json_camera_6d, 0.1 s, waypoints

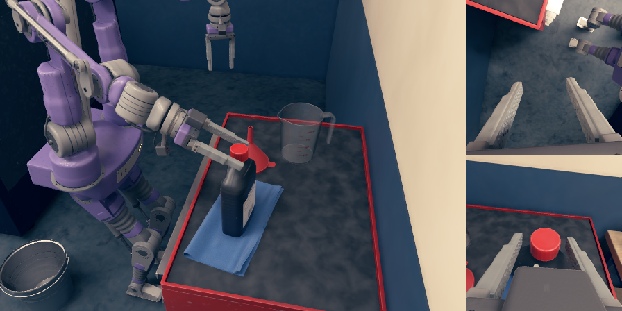R 15 -3 797, 89 44 15, -18 62 -76, 62. L -42 -306 1267, 0 78 63, -98 14 -17, 62. Camera 712, -1 -78 -63
{"right": {"position": [0.015, -0.003, 0.797], "rotation": [0.427, -0.649, -0.629, -0.179, 0.622, -0.763], "gripper": 0.062}, "left": {"position": [-0.042, -0.306, 1.267], "rotation": [0.217, 0.614, -0.759, -0.976, 0.140, -0.166], "gripper": 0.062}}

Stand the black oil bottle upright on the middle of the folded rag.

{"right": {"position": [0.014, -0.004, 0.797], "rotation": [0.424, -0.650, -0.630, -0.178, 0.622, -0.762], "gripper": 0.062}, "left": {"position": [-0.042, -0.307, 1.267], "rotation": [0.217, 0.614, -0.759, -0.976, 0.140, -0.166], "gripper": 0.062}}
